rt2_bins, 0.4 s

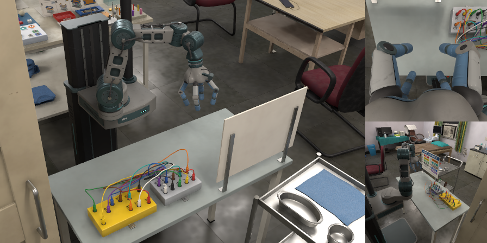R 479 169 261, 26 0 -97, -74 -65 -19, 89, tips 0 -54 157, 54 0 157, 0 54 157, -54 0 157. Base. Camera 1582 -889 1289, -60 53 -60, 63 77 5

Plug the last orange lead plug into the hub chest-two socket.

1 128 128 128 128 128 128 112 128 128 128 128 128 128 128 128 128 128 128 128 128 128 128
